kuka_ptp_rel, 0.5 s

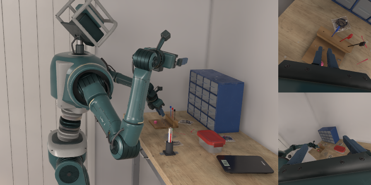R joints 24 56 52 118 -62 88 2, 319 -362 1401, 67 74 -7, 73 -67 -15, 110. L joints 61 57 -79 102 -142 68 73, 546 328 947, 53 20 -82, 33 -94 -2, 16. Torso joints 487. Base. Camera -115 -1514 1576, 26 93 -25, 96 -26 3

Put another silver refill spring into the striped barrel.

L: PTP_REL {A1 -1.30, A2 -0.81, A3 -0.36, A4 -2.09, A5 -1.16, A6 -1.90, A7 0.14}
